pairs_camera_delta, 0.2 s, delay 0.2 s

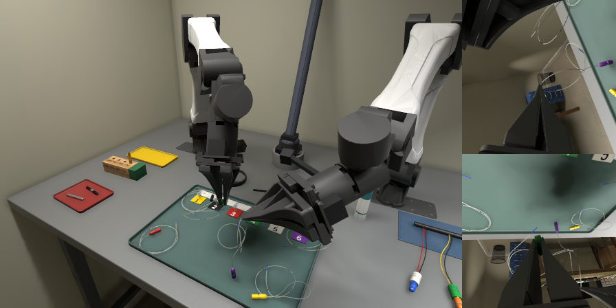R -15 91 528, -5 100 -3, 99 5 -16, 7. L 27 94 411, -89 46 -4, 42 85 31, 0. Camera 422, -1 -89 -46

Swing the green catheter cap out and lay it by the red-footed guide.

R: position x=+0 y=+0 z=+0 rotation rx=+0.1 ry=+0.0 rz=+0.0 grip=-3 | L: position x=+0 y=+0 z=+0 rotation rx=+0.1 ry=+0.0 rz=-0.1
